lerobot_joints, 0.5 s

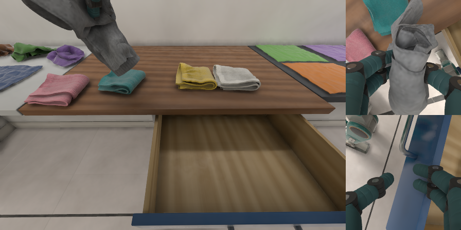R joints -42 64 5 134 79 -46 -18, 161 -300 778, 22 52 -83, 84 32 43, 25, tips 0 -21 145, 12 21 147, -12 20 146. L joints 91 54 -64 105 -95 100 -56, 475 153 1020, 15 11 -98, -56 -81 -18, 13, tips 0 19 144, 12 -11 145, -12 -11 146. Torso joints 480. Base. Head 0 45. Camera 189 0 1036, 71 0 -71, 0 -100 0
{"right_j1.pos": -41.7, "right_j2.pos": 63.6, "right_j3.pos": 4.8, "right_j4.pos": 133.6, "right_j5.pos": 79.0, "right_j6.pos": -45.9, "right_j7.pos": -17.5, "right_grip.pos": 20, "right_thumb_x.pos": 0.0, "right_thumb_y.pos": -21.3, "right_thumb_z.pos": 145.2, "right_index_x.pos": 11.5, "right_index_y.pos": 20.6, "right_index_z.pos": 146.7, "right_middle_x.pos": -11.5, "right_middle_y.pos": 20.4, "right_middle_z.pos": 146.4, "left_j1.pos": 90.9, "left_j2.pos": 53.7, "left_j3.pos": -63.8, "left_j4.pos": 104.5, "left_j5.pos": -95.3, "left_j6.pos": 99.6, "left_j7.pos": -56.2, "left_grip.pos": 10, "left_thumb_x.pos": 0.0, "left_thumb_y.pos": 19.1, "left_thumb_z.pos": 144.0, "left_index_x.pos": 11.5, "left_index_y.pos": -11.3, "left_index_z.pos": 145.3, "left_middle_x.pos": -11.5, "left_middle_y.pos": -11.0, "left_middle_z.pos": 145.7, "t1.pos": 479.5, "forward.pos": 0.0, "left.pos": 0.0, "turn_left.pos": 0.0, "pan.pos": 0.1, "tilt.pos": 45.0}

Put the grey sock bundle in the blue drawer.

{"right_j1.pos": -40.9, "right_j2.pos": 75.4, "right_j3.pos": 17.4, "right_j4.pos": 129.7, "right_j5.pos": 96.6, "right_j6.pos": -55.7, "right_j7.pos": -29.9, "right_grip.pos": 20, "right_thumb_x.pos": 0.0, "right_thumb_y.pos": -21.5, "right_thumb_z.pos": 144.9, "right_index_x.pos": 11.5, "right_index_y.pos": 20.5, "right_index_z.pos": 146.7, "right_middle_x.pos": -11.5, "right_middle_y.pos": 20.3, "right_middle_z.pos": 146.4, "left_j1.pos": 91.8, "left_j2.pos": 47.4, "left_j3.pos": -66.8, "left_j4.pos": 107.8, "left_j5.pos": -94.7, "left_j6.pos": 100.3, "left_j7.pos": -37.3, "left_grip.pos": 0, "left_thumb_x.pos": 0.0, "left_thumb_y.pos": 14.0, "left_thumb_z.pos": 142.3, "left_index_x.pos": 11.5, "left_index_y.pos": -7.8, "left_index_z.pos": 144.5, "left_middle_x.pos": -11.5, "left_middle_y.pos": -6.5, "left_middle_z.pos": 144.0, "t1.pos": 480.0, "forward.pos": -0.3, "left.pos": 0.0, "turn_left.pos": 0.0, "pan.pos": 0.1, "tilt.pos": 45.0}
